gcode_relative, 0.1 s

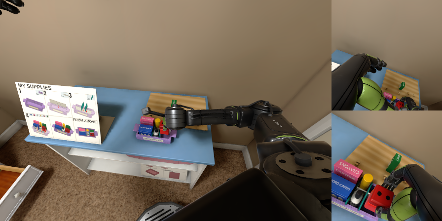R 438 -198 902, 12 14 -98, 81 -58 2, 35, tips 15 19 124, 23 69 125, 6 69 125, -10 43 56, -22 42 51. L 440 82 1391, -12 -77 -62, -99 7 11, 96, tips 15 12 123, 21 -106 124, 4 -106 125, -13 -107 122, -28 -104 102. Base. Head -25 48. Camera 94 -34 1424, 60 -29 -75, -43 -90 0

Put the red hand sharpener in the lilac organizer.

T1 G91 G1 X-0.1 Y-0.1 Z-7.6 A0.0 B0.0 C0.0 S20.2
